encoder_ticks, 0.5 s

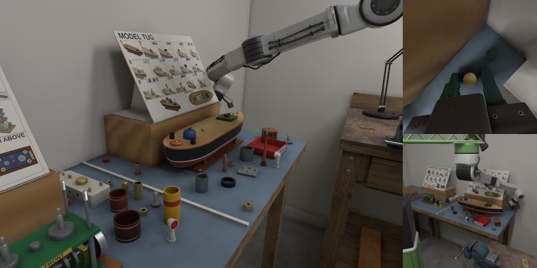R joints -48 69 96 42 -51 -74 -101, 878 334 19, -4 47 -88, 100 9 0, 42. Torso joints 553. Base. Camera -305 714 376, 90 -29 -32, -29 -96 3
1499,2838,3140,2531,1469,1203,902,42,553,0,0,2048

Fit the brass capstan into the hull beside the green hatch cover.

1500,2838,3139,2528,1468,1204,904,28,553,0,0,2048
